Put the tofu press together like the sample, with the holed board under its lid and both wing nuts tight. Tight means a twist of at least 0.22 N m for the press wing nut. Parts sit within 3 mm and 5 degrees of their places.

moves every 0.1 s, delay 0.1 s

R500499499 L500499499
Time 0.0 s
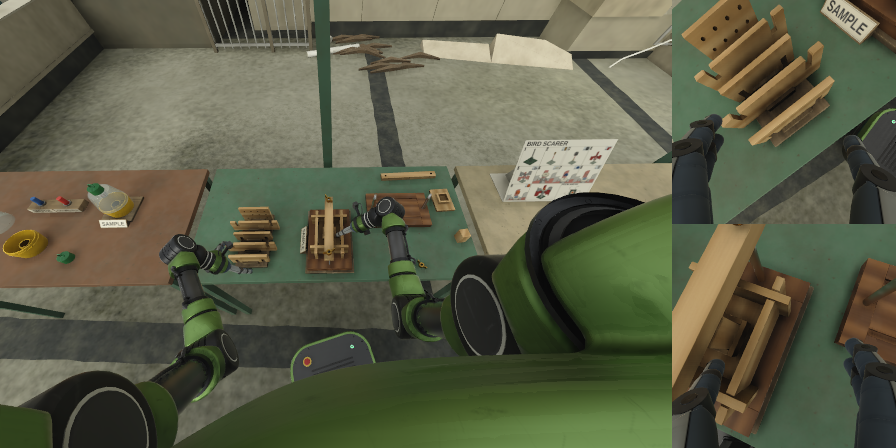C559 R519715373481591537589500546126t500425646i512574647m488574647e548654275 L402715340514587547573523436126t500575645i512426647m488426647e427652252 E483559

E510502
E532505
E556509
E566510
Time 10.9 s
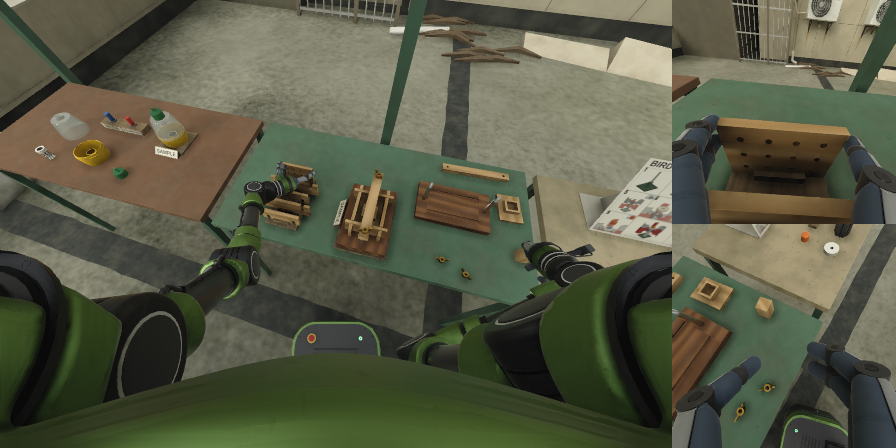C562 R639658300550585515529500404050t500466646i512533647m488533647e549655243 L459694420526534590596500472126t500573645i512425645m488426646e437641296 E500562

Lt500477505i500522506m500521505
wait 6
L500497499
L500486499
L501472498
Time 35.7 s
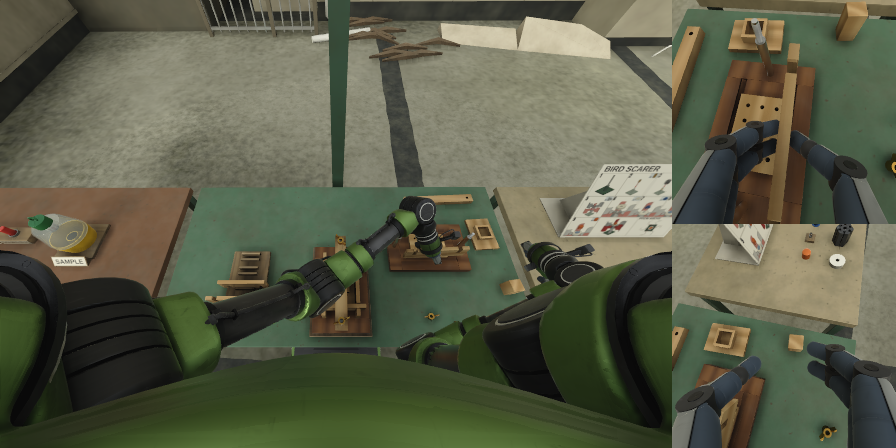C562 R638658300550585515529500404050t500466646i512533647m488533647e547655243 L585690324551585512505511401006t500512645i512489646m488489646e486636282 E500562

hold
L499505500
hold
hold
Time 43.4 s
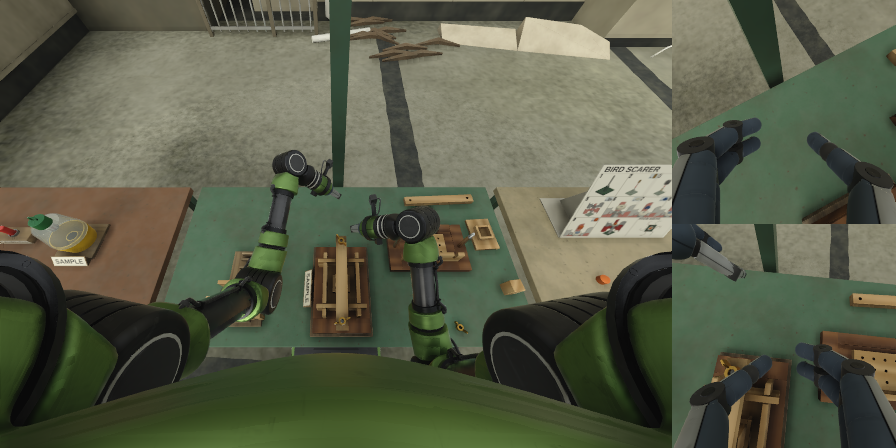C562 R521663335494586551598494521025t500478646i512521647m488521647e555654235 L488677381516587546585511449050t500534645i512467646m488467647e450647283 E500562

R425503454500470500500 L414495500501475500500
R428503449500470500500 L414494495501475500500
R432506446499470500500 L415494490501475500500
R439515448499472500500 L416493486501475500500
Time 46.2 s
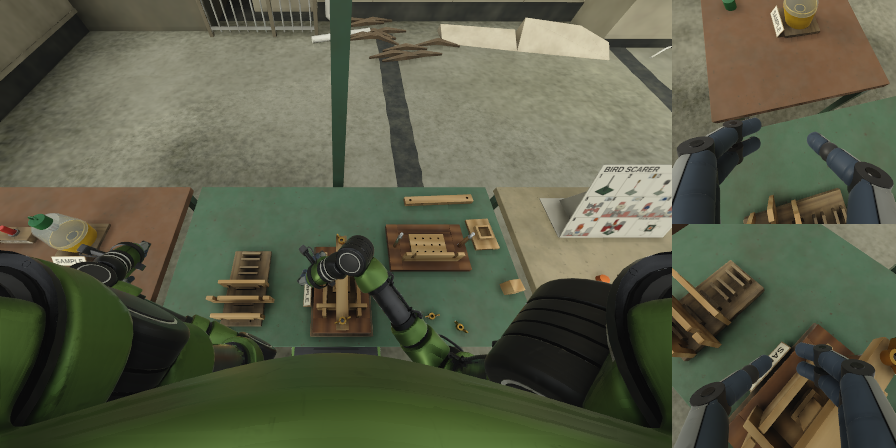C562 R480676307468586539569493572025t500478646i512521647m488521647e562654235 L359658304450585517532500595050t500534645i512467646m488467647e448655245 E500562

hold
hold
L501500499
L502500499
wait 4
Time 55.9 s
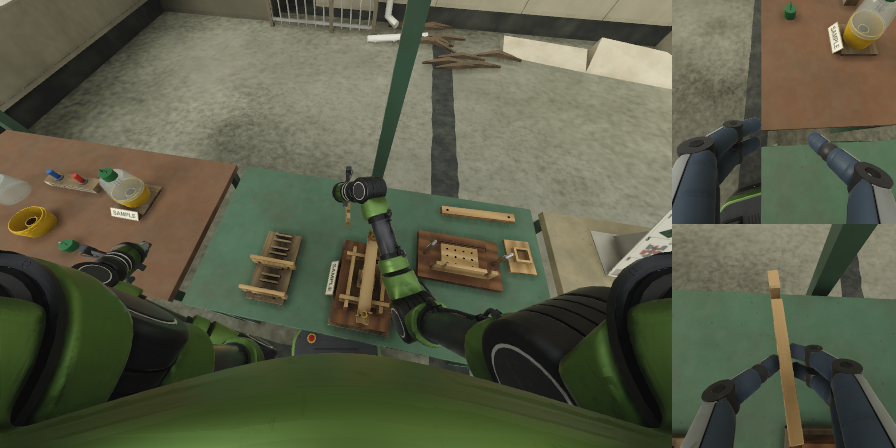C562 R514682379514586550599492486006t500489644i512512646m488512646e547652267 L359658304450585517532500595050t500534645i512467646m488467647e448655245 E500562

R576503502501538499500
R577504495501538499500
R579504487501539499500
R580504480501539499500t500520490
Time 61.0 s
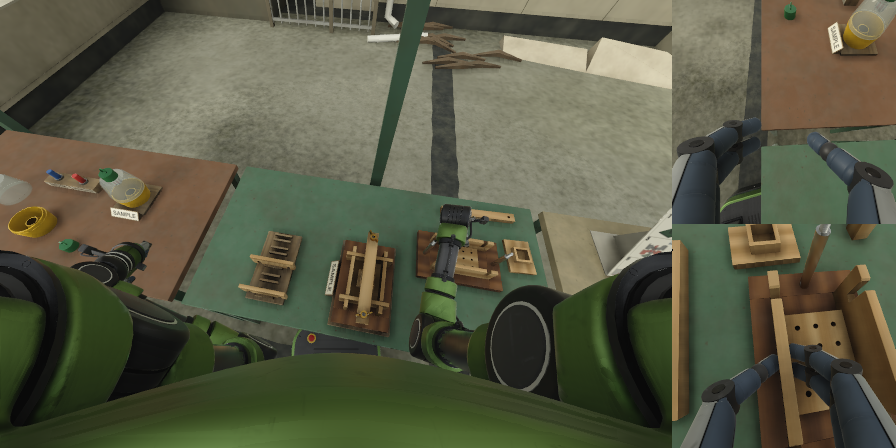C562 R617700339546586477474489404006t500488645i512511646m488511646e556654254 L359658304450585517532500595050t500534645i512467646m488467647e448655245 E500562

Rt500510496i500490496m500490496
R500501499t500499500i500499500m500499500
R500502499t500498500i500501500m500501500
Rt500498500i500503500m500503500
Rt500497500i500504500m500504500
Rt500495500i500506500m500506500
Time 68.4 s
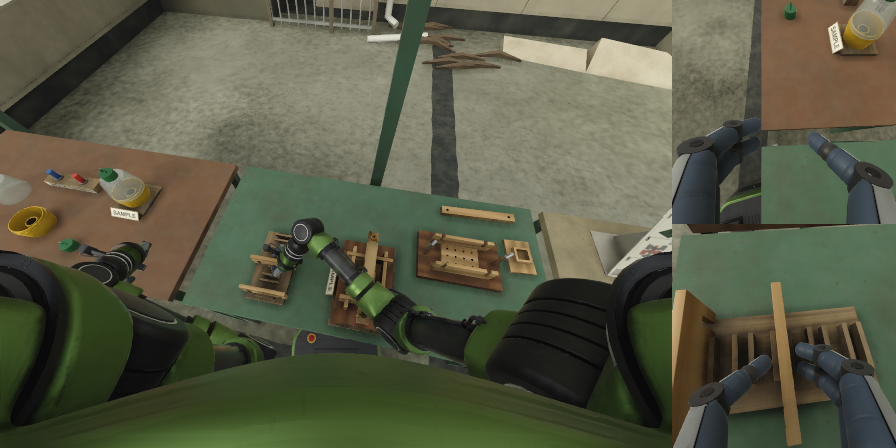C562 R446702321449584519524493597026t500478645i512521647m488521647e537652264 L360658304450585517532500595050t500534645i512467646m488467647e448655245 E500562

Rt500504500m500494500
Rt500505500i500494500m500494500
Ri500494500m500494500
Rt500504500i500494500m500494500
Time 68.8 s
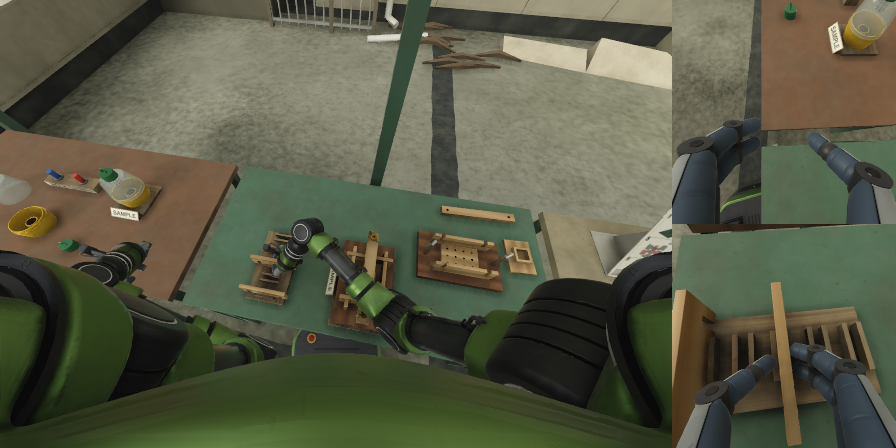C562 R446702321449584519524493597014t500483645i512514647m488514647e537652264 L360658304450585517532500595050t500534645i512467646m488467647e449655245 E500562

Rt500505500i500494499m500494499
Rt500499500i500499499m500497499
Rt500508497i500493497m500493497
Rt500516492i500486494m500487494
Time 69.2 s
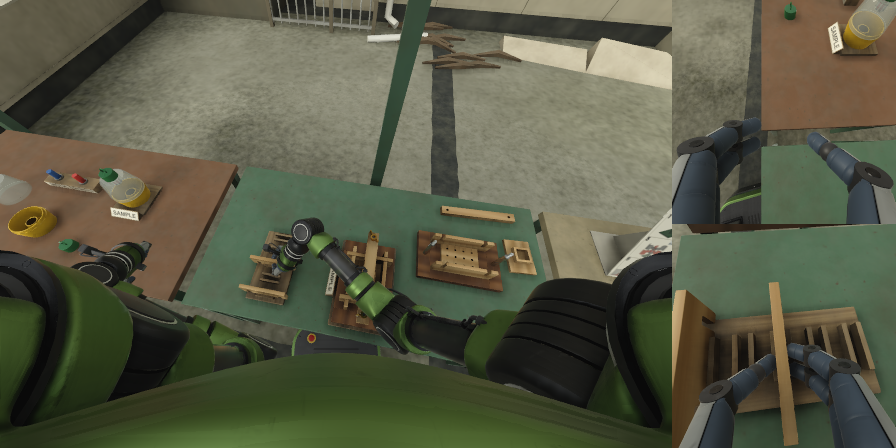C562 R446702321449584519524493597010t500484646i512511647m488511647e537652264 L360658304450585517532500595050t500534645i512467646m488467647e449655245 E500562

Rt500523488i500482492m500483492
Rm500483492
hold
Ri500482492
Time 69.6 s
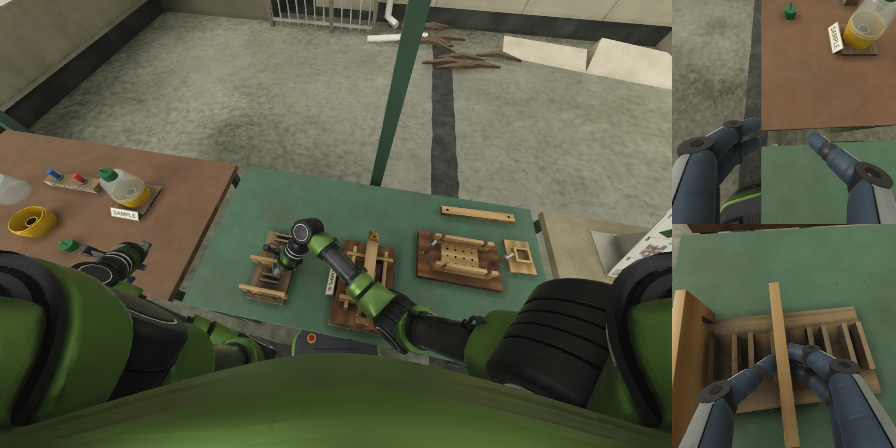C562 R446702321449584519524493597006t500487644i512510646m488510646e537652264 L360658304450585517532500595050t500534645i512467646m488467647e449655245 E500562

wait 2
R501497499
R501488499
R501476499
R501459499
R501446499500500500500
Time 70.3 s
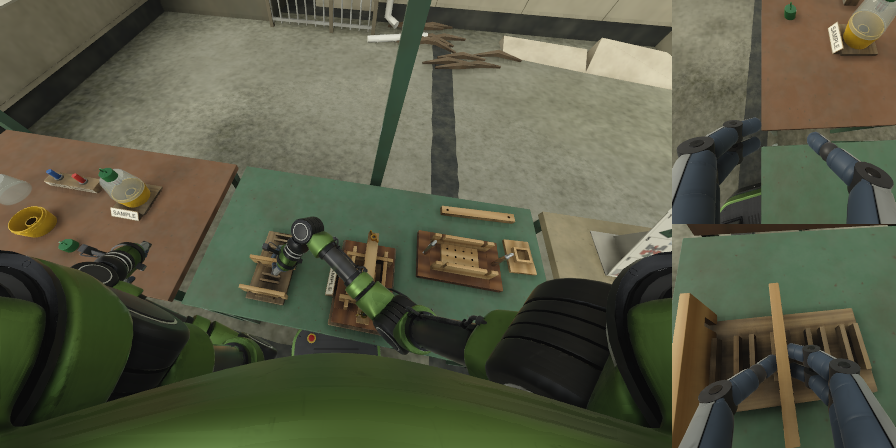C562 R446699321449584519524493597006t500487644i512510646m488510646e537652264 L360658304450585517532500595050t500534645i512467646m488467647e449655245 E500562

R501437499
R501435499
R501443499
R501454499
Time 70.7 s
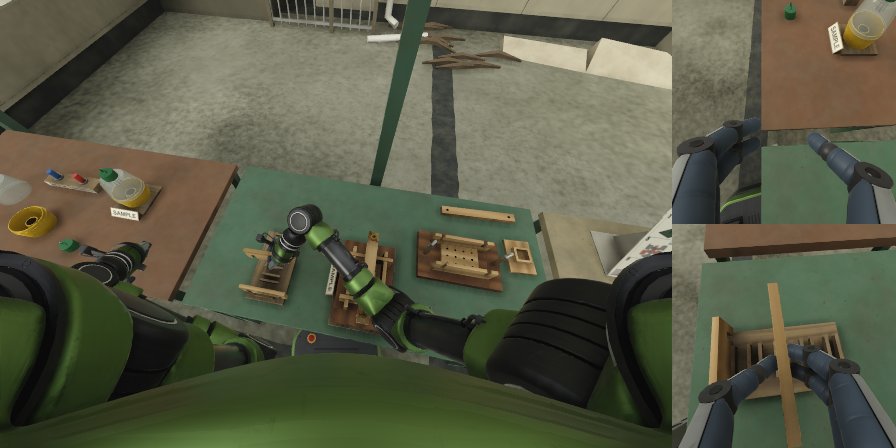C562 R446681321449584519524493597006t500487644i512510647m488510646e536651265 L360658304450585517532500595050t500534645i512467646m488467647e449655245 E500562

R501471499
hold
R501493499
hold
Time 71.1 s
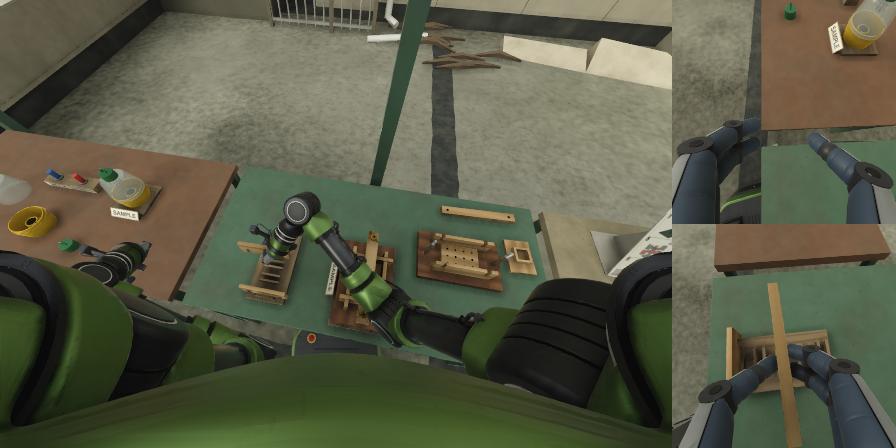C562 R446670321449584519524493597006t500487644i512510647m488510646e534650267 L360658304450585517532500595050t500534645i512467646m488467647e449655245 E500562

hold
hold
B499500499
B492497493
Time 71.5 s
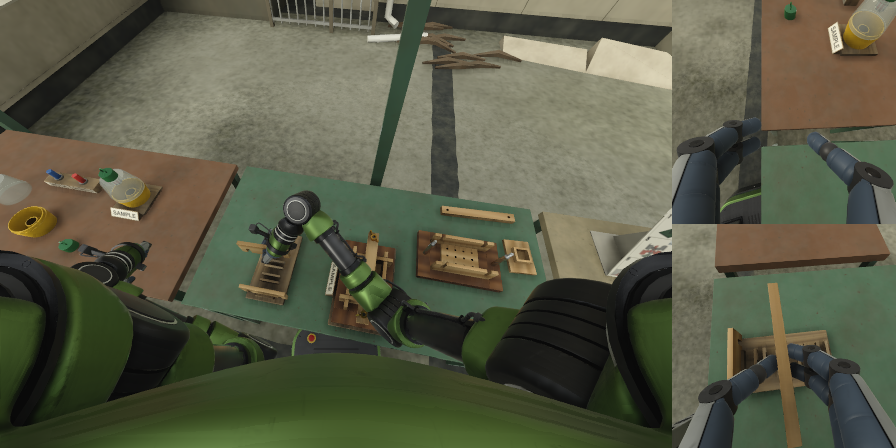C562 R446670321449584519524493597006t500487644i512510647m488510646e534650267 L360658304450585517532500595050t500534645i512467646m488467647e449655245 E500562

B478492481
B463486469
B452483460
B448481457
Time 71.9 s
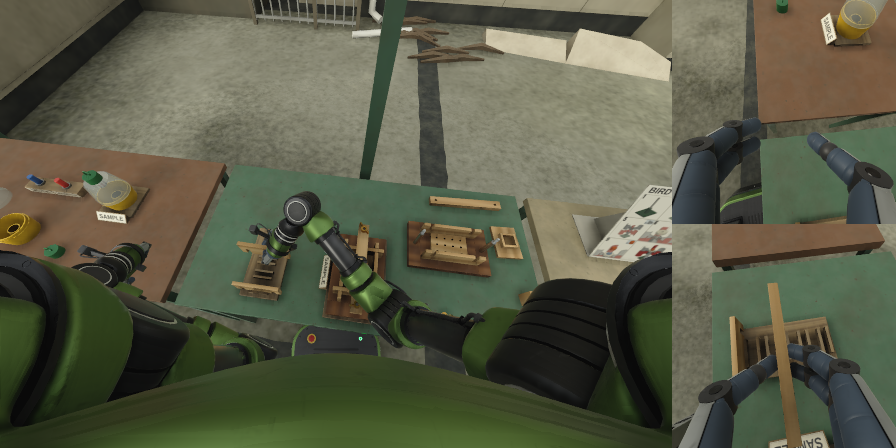C562 R447670319449584519524493597006t500487644i512510647m488510646e534650267 L361658302450585517532500595050t500534645i512467646m488467647e449654243 E500562

B450482458
B458485465
B471490476
B488496489
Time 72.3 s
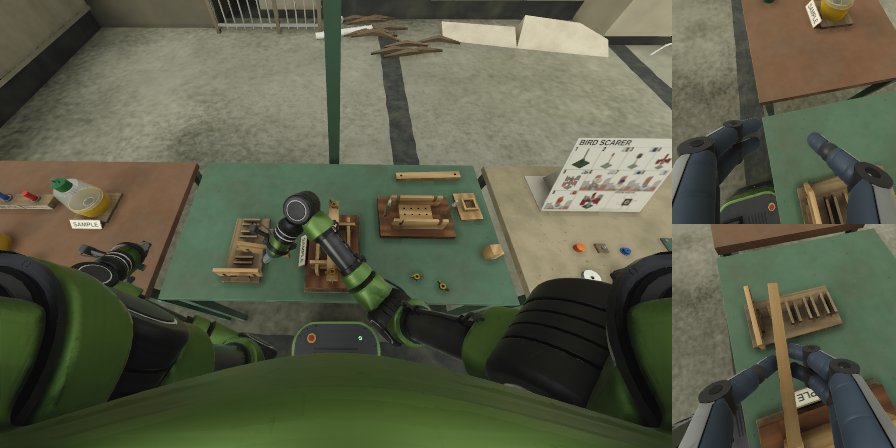C561 R445669322448583520524492597006t500487644i512510647m488510646e531650272 L359657305449584518532500595050t500534645i512467646m488467647e446655249 E500562

hold
Rt500520491i500482491m500482492
hold
hold
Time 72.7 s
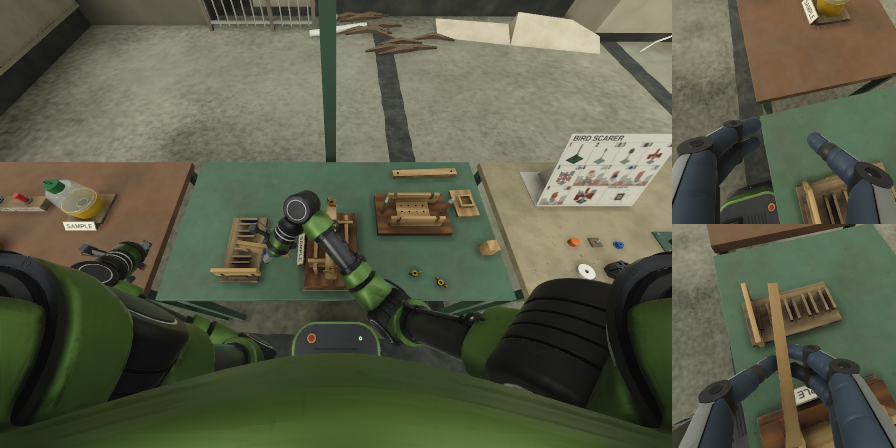C562 R446670321449584519524493597006t500487644i512510646m488510646e535650266 L360658304450585517532500595050t500534645i512467646m488467647e449655244 E500562

hold
hold
hold
hold
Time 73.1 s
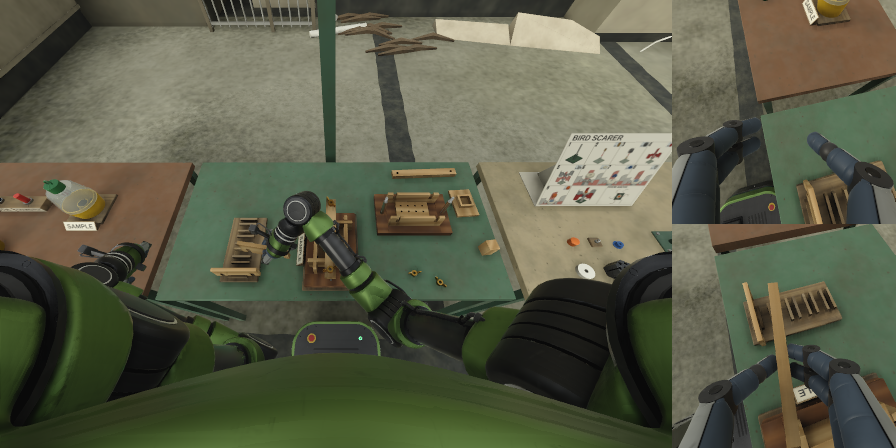C562 R446669321449584519524492597006t500487644i512510646m488510646e534650268 L359658304450585517532500595050t500534645i512467646m488467647e448655246 E500562

hold
hold
hold
hold
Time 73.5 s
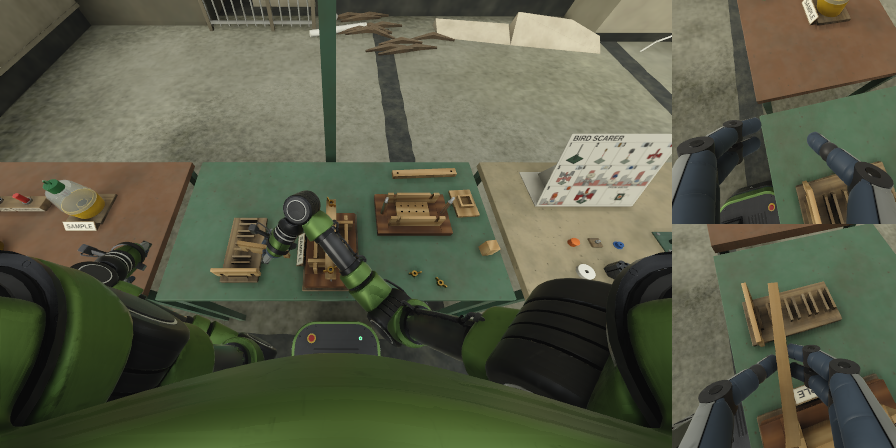C562 R446670321449584519524493597006t500487644i512510646m488510646e534650267 L360658304450585517532500595050t500534645i512467646m488467647e449655245 E500562

R502486500
R504473503500501500500
R512458513500504500500
R522453523500508500500
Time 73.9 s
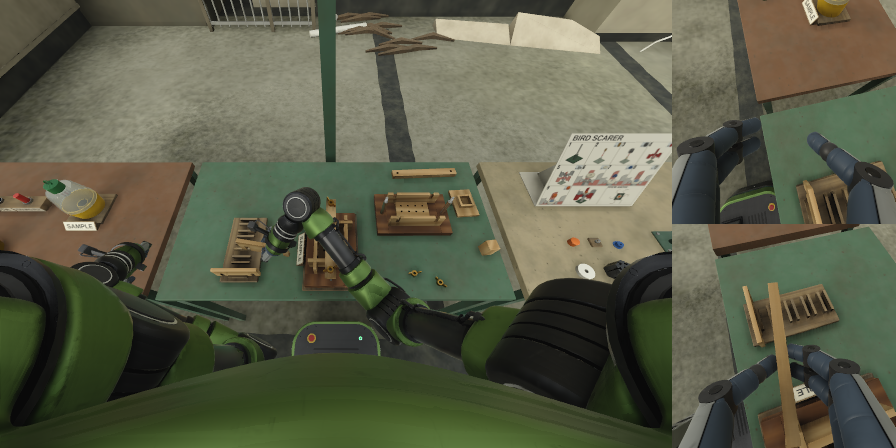C562 R447665322449584519525493597006t500487644i512510646m488510646e533650268 L360658304450585517532500595050t500534645i512467646m488467647e449655245 E500562

R533461536500512500500
R543475546500515500500
R550489552500517500500
R554498553500518500500
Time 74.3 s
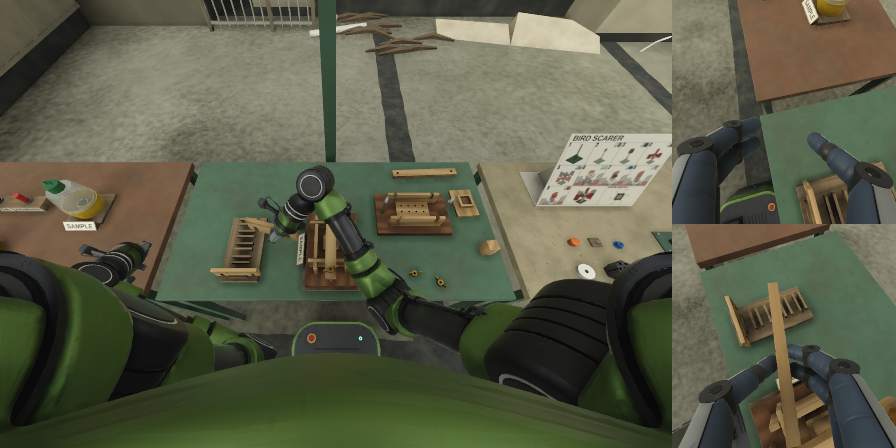C562 R457654333452584525537493593006t500487644i512510646m488510646e533648273 L360658304450585517532500595050t500534645i512467646m488467647e449655245 E500562

R557502552501518500500
R559504550501519500500
R561504547501519500500
R563504544500519500500
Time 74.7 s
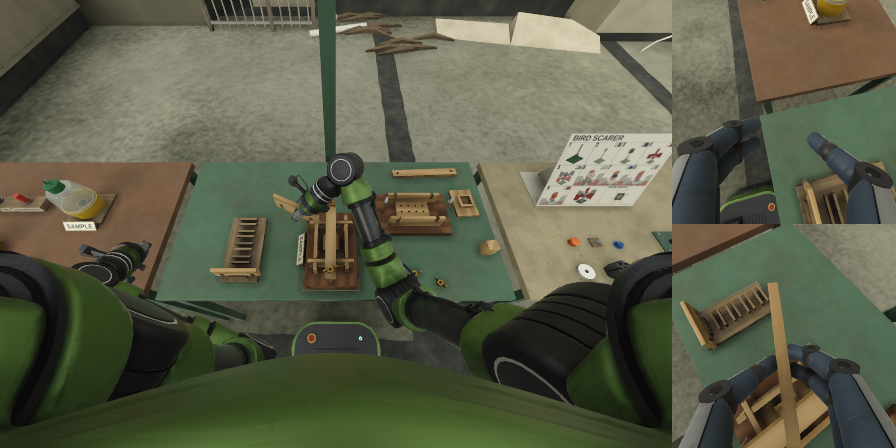C562 R474655350457584535554493584006t500487644i512510646m488510646e539648276 L360658304450585517532500595050t500534645i512467646m488467647e448655245 E500562

R565504541500519500500 L501499499
R567504538500519500500
R569504535501518499500
R571504532501518499500
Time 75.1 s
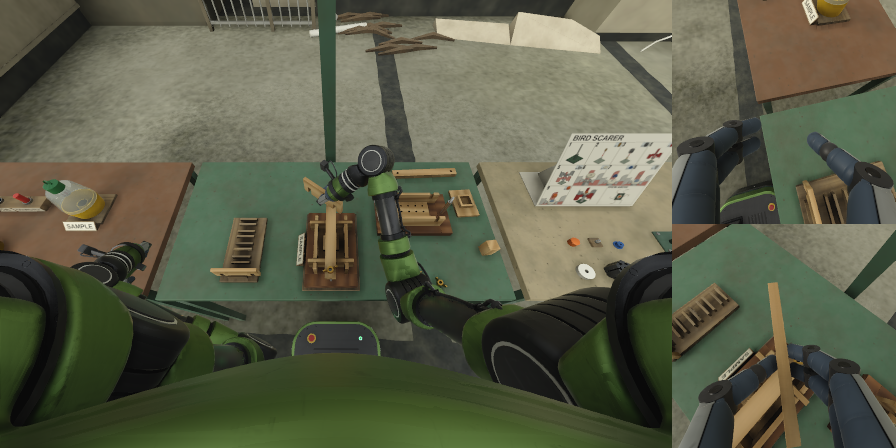C562 R495656363465584542570493571006t500487644i512510646m488510646e545649278 L359658304450585517532500595050t500534645i512467646m488467647e448655245 E500562

R572504528501518499500
R573505525500519500500
R574505521500519500500
R575505518500519500500
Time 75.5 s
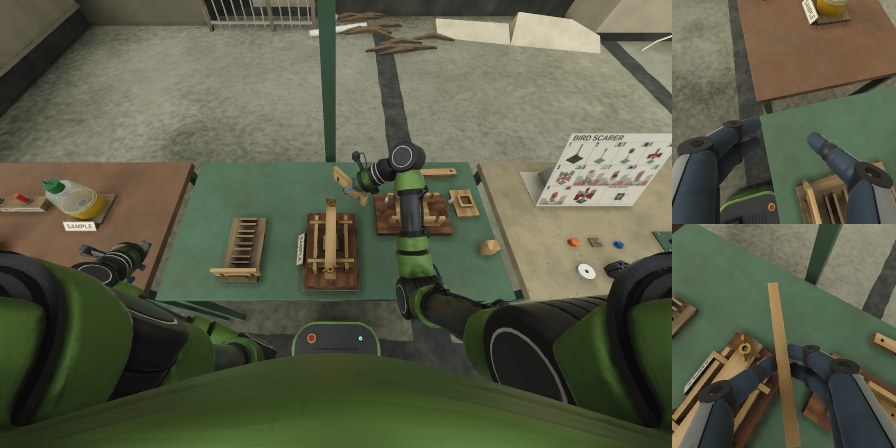C562 R517658372474584548582493556006t500487644i512510646m488510646e551649278 L359658304450585517532500595050t500534645i512467646m488467647e448655245 E500562

R576504514501519500500
R576504511501518499500
R577504507501518499500
R577504504500518499500
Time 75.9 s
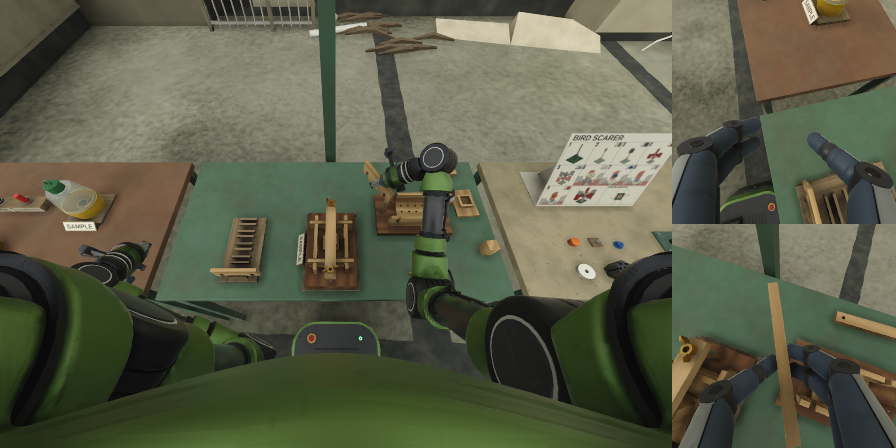C562 R541659377484583553592493539006t500487644i512510646m488510646e556649277 L359658304450585517532500595050t500534645i512467646m488467647e448655245 E500562

R578504500500519499500
R577504497500519500500
R577504493500519500500
R576505491500518499500
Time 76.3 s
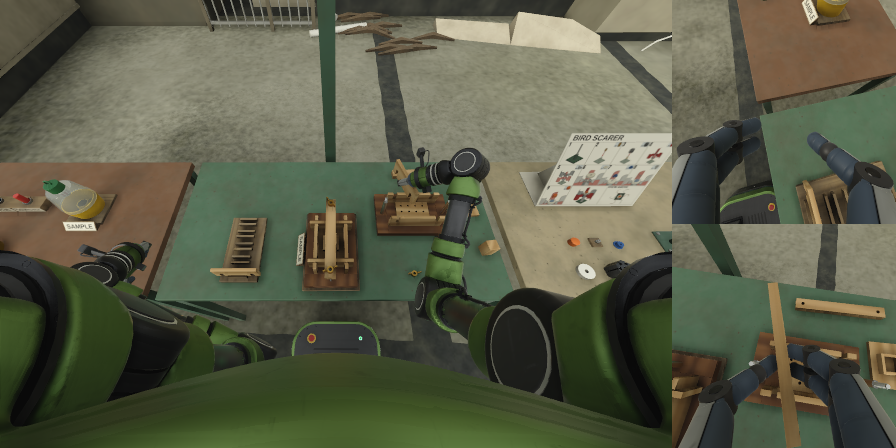C562 R566661377495584555598493520006t500487644i512510646m488510646e562650276 L359658304450585517532500595050t500534645i512467646m488467647e448655245 E500562

R575510488500518499500
R571519487500517499500
R559534488500514499500
R545547490501511499500
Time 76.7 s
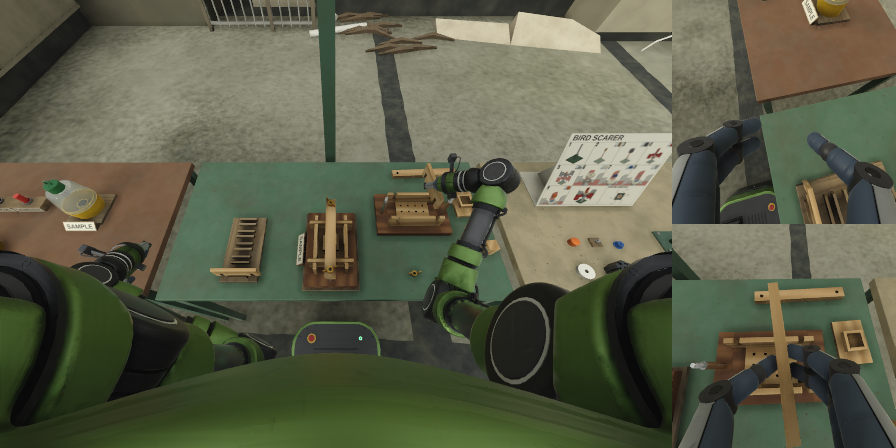C562 R589665374506584555600493501006t500487644i512510646m488510646e567650273 L359658304450585517532500595050t500534645i512467646m488467647e448655245 E500562

R527549493
R514543495
R505527497
R502515498500501500500
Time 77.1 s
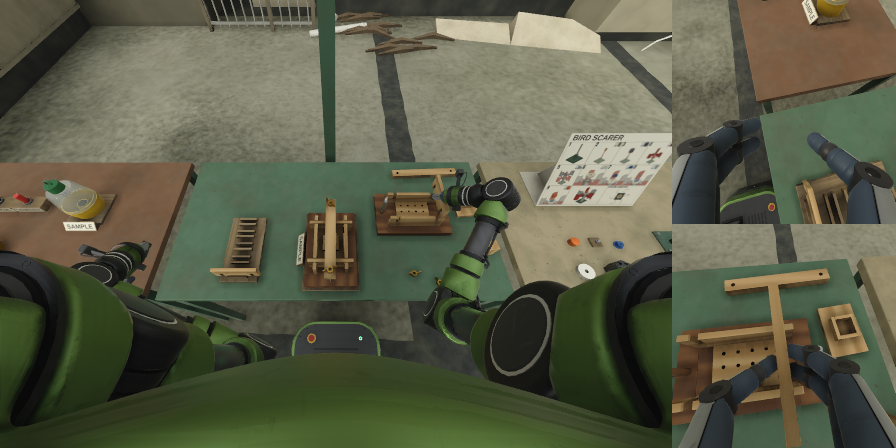C562 R598680372510583555599492494006t500487644i512510646m488510646e567651269 L359658304450585517532500595050t500534645i512467646m488467647e448655245 E500562

hold
R500501499
hold
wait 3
R499498499
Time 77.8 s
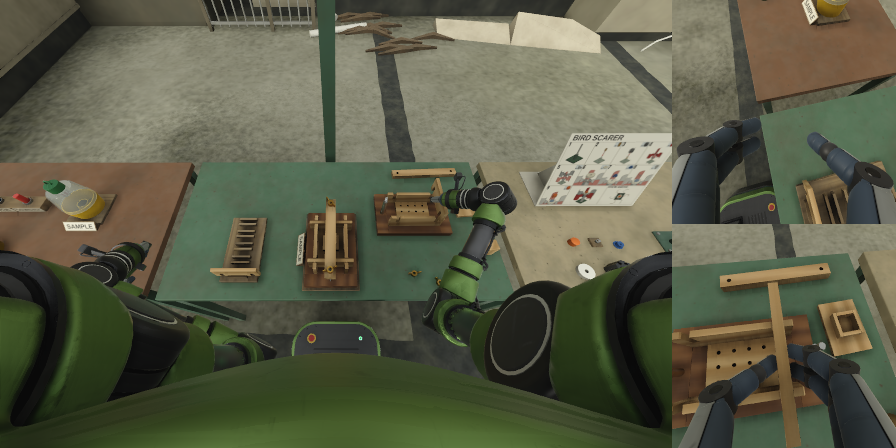C562 R598682372510583554599492493006t500487644i512510646m488510646e566651268 L359658304450585517532500595050t500534645i512467646m488467647e448655245 E500562

hold
hold
R499499499
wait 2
R499503499
R499508499500500501500
R499514499
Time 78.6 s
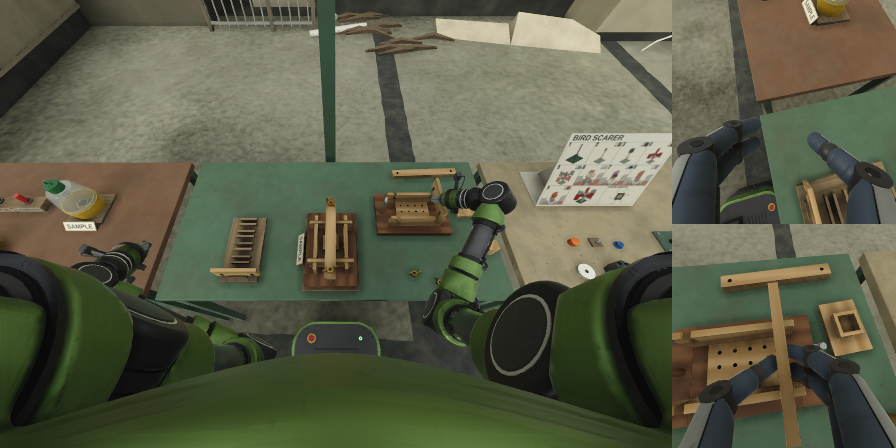C562 R598682372510583554599492493006t500487644i512510646m488510646e566651268 L359658304450585517532500595050t500534645i512467646m488467647e448655245 E500562

R500517499
R500519499
R500518499
R500512499
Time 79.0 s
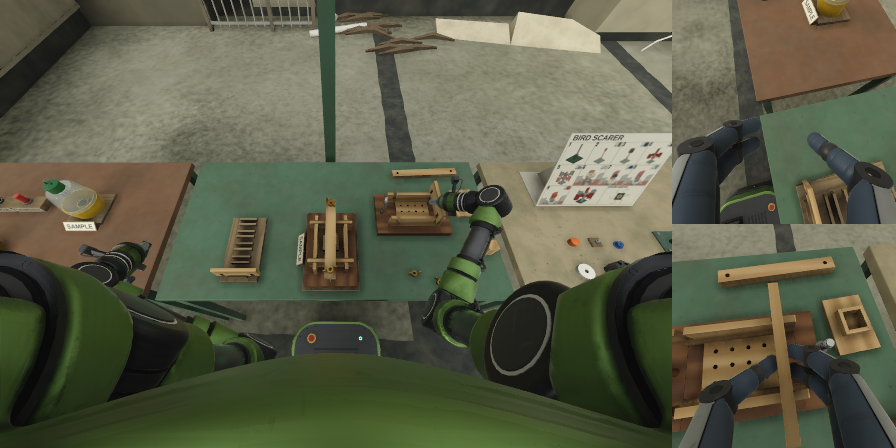C562 R598687372510584554600493493006t500487644i512510646m488510646e566652267 L359658304450585517532500595050t500534645i512467646m488467647e448655245 E500562

hold
hold
hold
hold
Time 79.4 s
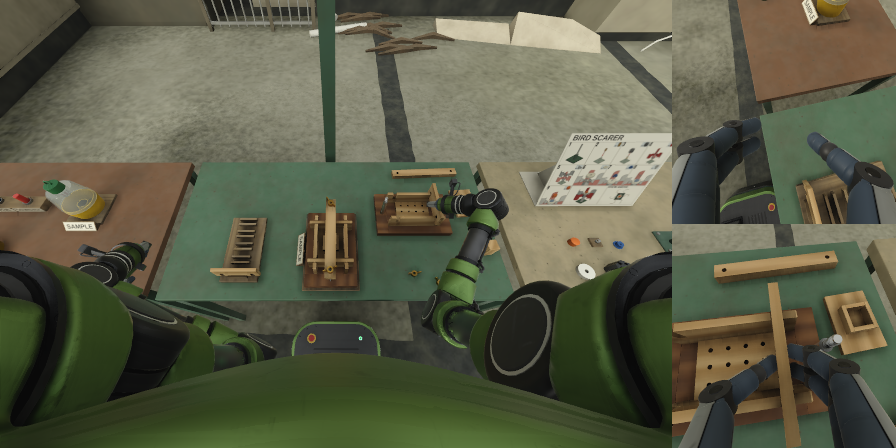C562 R598690372510583554600493493006t500487644i512510646m488510646e566652267 L359658304450585517532500595050t500534645i512467646m488467647e448655245 E500562

R500501499500499500500t500519491m500482491
R500503499
R500505499
R500506499
R500507499
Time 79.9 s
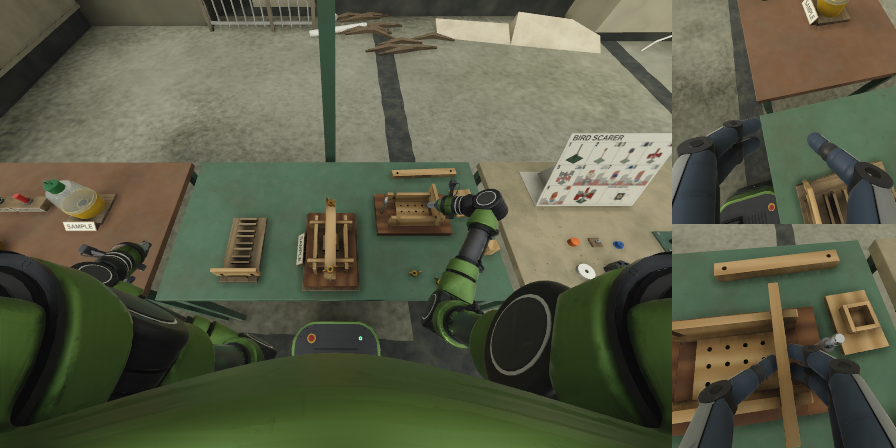C562 R598691372509584554600493494006t500487644i512510646m488510646e566652267 L359658304450585517532500595050t500534645i512467646m488467647e448655245 E500562

R500507499
R500507499
R499507499
R499507498
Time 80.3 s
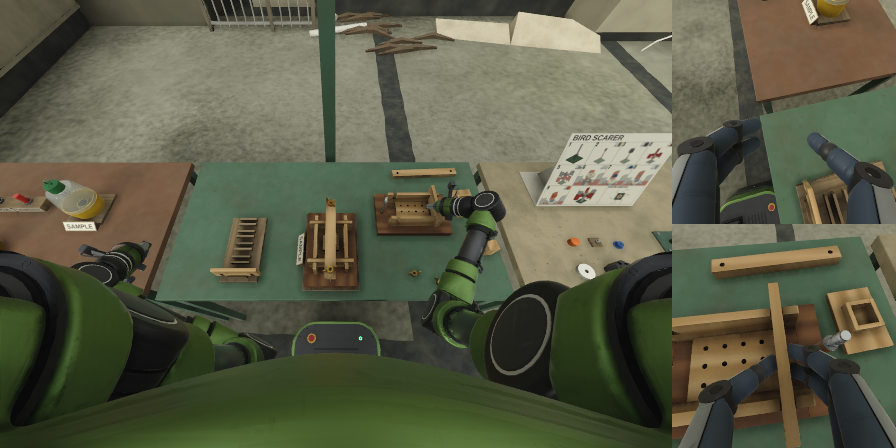C562 R598694372509584554600493494006t500487644i512510646m488510646e566652267 L359658304450585517532500595050t500534645i512467646m488467647e448655245 E500562

R499507498
R500506499
R500507499
R500507499
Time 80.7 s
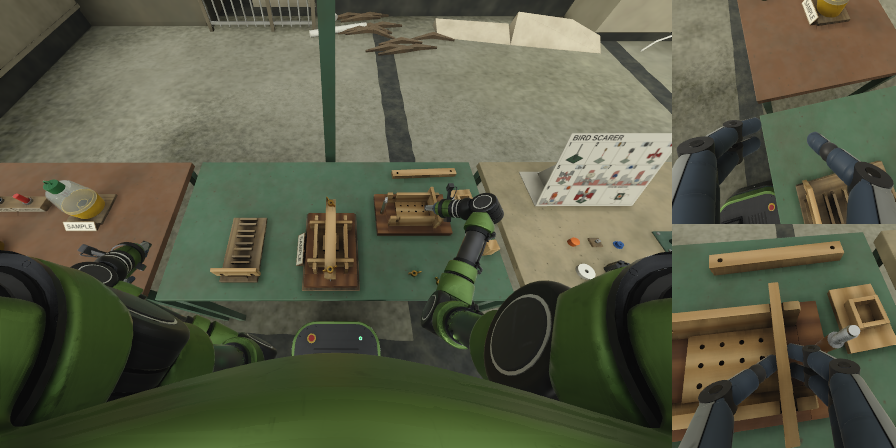C562 R598696372509584554600493494006t500487644i512510646m488510646e566652266 L359658304450585517532500595050t500534645i512467646m488467647e448655245 E500562

R500507499
R500507499
R500506499
R500505499
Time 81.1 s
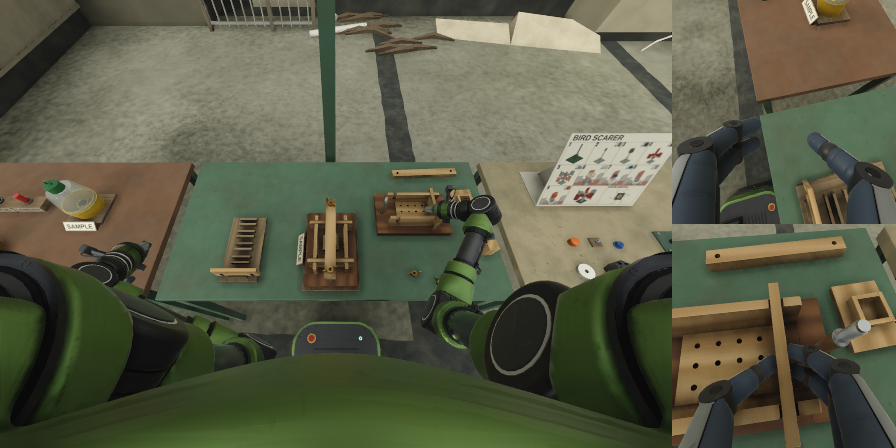C562 R598699372509583554600493494006t500487644i512510646m488510646e566652266 L359658304450585517532500595050t500534645i512467646m488467647e448655245 E500562

R500503499
hold
R500499499
hold
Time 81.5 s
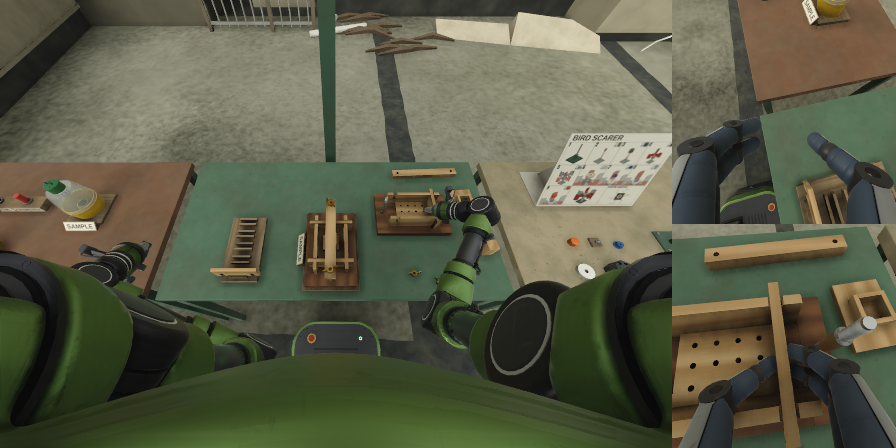C562 R598700372509583554600493494006t500487644i512510646m488510646e566652267 L359658304450585517532500595050t500534645i512467646m488467647e448655245 E500562

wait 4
Rt500514494i500487494m500487494
Rt500504499i500496499m500496499
Rt500499500i500501500m500501500
Rt500498500i500502500m500502500
Rt500497500i500503500m500503500
Rt500496500i500504500m500504500
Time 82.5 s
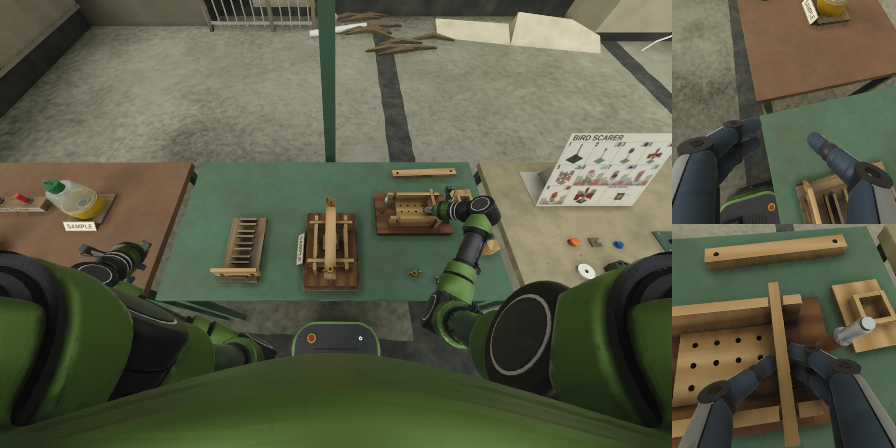C562 R598699372509583554600493494010t500484645i512512647m488512647e566652267 L359658304450585517532500595050t500534645i512467646m488467647e448655245 E500562

hold
Rt500498500i500505500m500505500
hold
hold
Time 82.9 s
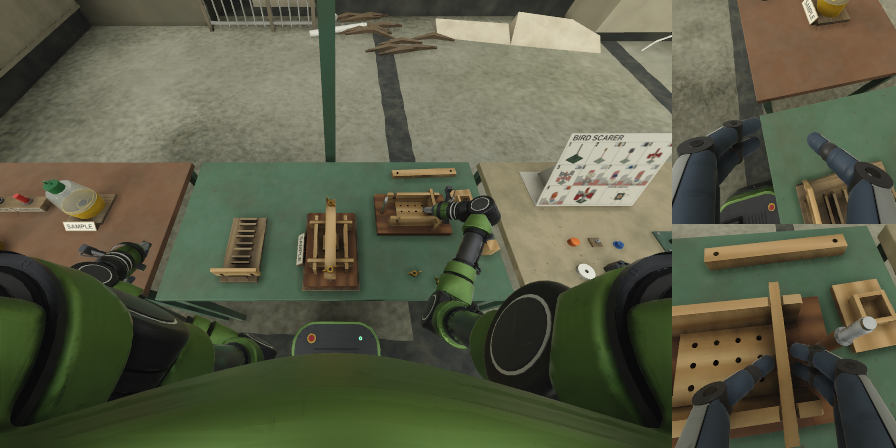C562 R598699372509584554600493494018t500481645i512516647m488516647e566652266 L359658304450585517532500595050t500534645i512467646m488467647e448655245 E500562

hold
Ri500501500
R500496499
R500485499t500499501
R497471498
R488454495500497500500
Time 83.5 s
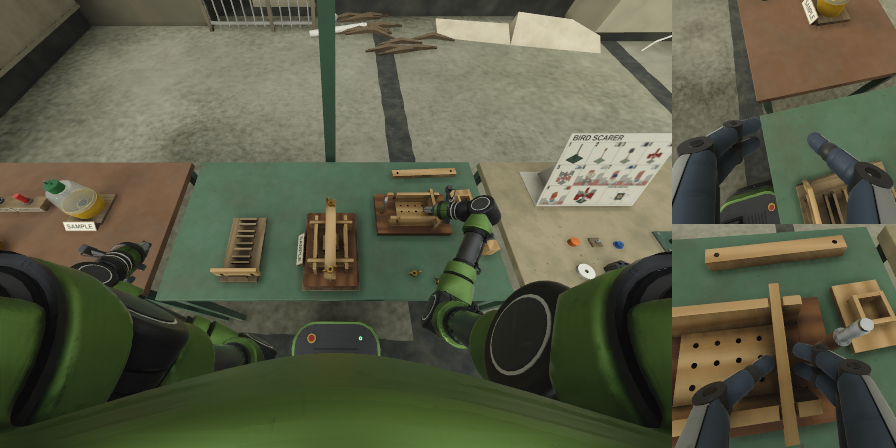C562 R598698372509584554600493494020t500481645i512518647m488518647e566652266 L359658304450585517532500595050t500534645i512467646m488467647e448655245 E500562

R474445490500493500500t500498500i500503500m500503500
R455447484500489500500
R439457478500485500500
R428470474500482500500
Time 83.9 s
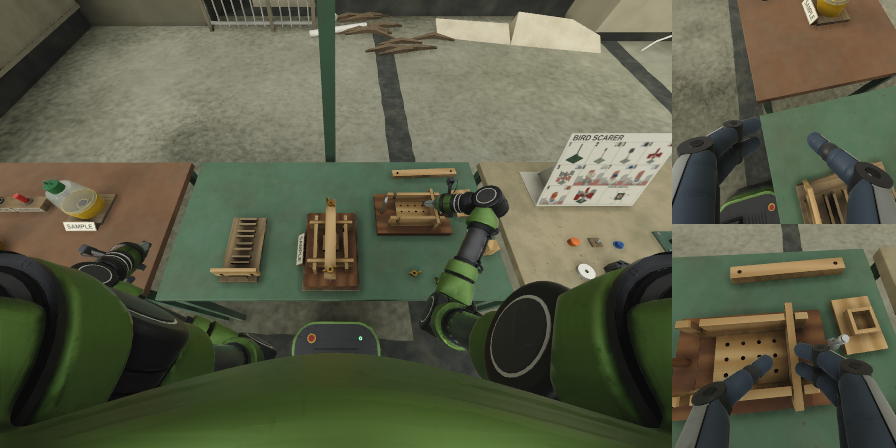C562 R591684370506584555600493499024t500479646i512520647m488520647e564652265 L359658304450585517532500595050t500534645i512467646m488467647e448655245 E500562

R422482472500480500500
R419490471500479501500
R418494471500479501500
R418496471500479501500
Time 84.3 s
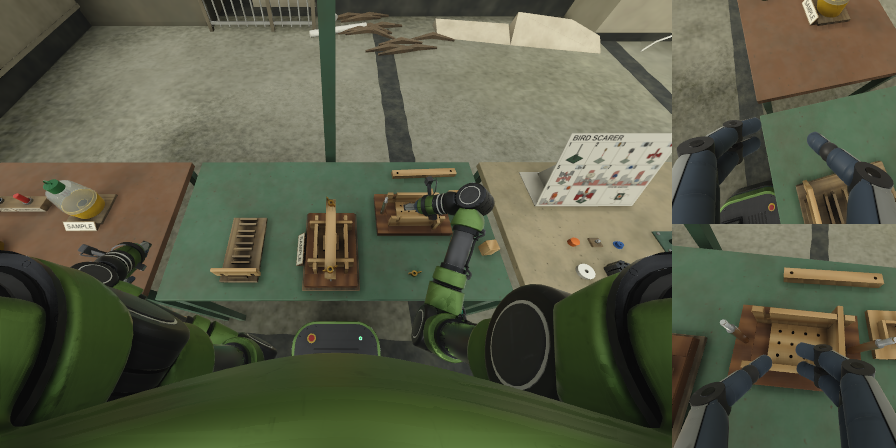C562 R568676362496584555598492519026t500478646i512521647m488521647e558654258 L359658304450585517532500595050t500534645i512467646m488467647e448655245 E500562

R418497471500479501500
R418498471500479501500
R418498471500479501500
R418498471500479501500
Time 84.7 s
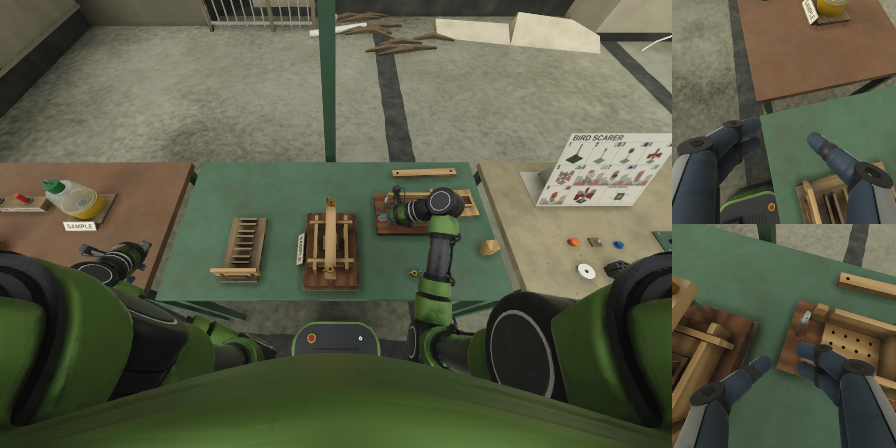C562 R542675354484584552591493540026t500478646i512521647m488521647e554655251 L359658304450585517532500595050t500534645i512467646m488467647e448655245 E500562

R418498471500479501500
R418498471500479501500
R417498472500479501500
R417498472500479501500
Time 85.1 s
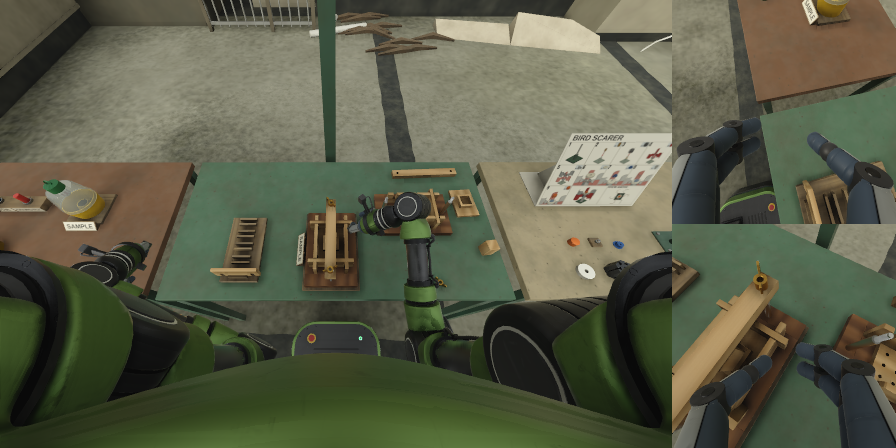C562 R516674345473584547580493559026t500478646i512521647m488521647e553655248 L359658304450585517532500595050t500534645i512467646m488467647e448655245 E500562

R417498472500479500500
R417498471500479500500
R417497472500479501500
R417497472500479501500
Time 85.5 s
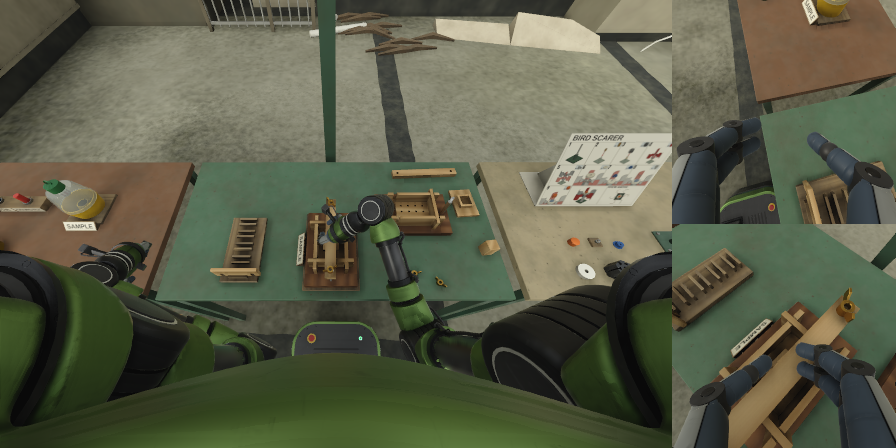C562 R489674337463584540565492576026t500478646i512521647m488521647e551655252 L359658304450585517532500595050t500534645i512467646m488467647e448655245 E500562

R417497472500479501500
R417497472500479501500
R417497471500479501500
R417498472500479501500
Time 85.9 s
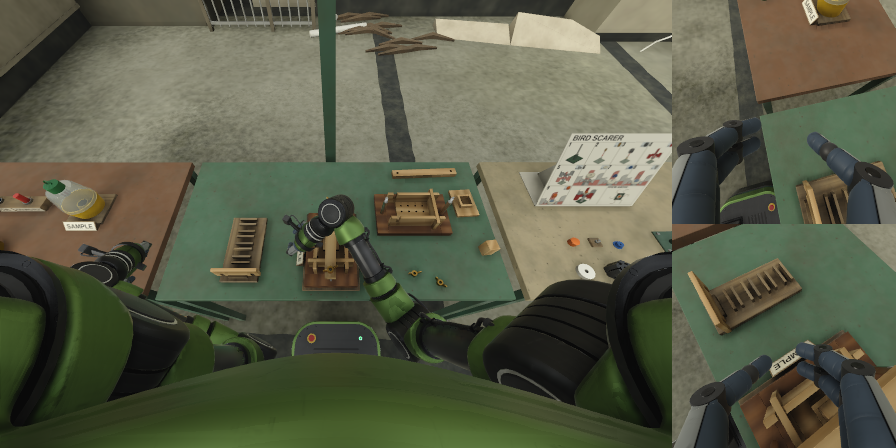C562 R463673329455584531547492588026t500478646i512521647m488521647e543653260 L359658304450585517532500595050t500534645i512467646m488467647e448655245 E500562

R417500472500479501500
R417505472499479501500
R420512473499480501500
R428525475500482500500
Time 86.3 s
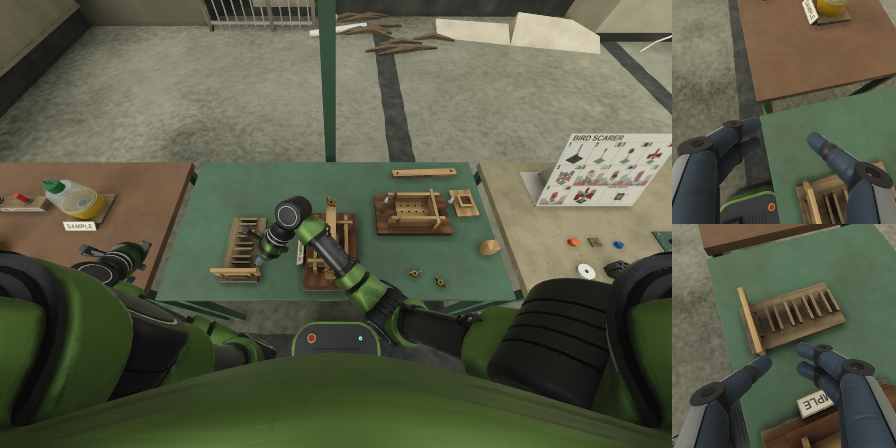C562 R437674320449584520526492596026t500478646i512521647m488521647e530649268 L360658304450585517532500595050t500534645i512467646m488467647e448655245 E500562

R440536479500485500500
R459540485500489500500
R477537491
R491525496500497501500
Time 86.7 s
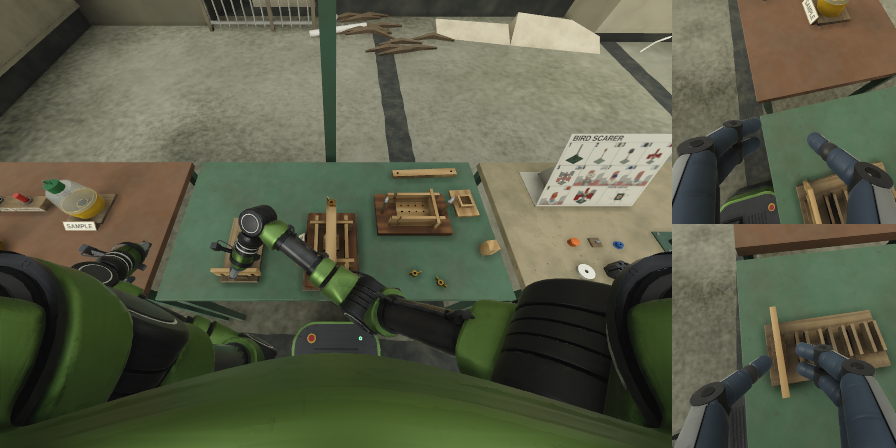C562 R416683313447584510508493599026t500478646i512521647m488521647e517643274 L360658304450585517532500595050t500534645i512467646m488467647e449655245 E500562

hold
R500505499
hold
hold
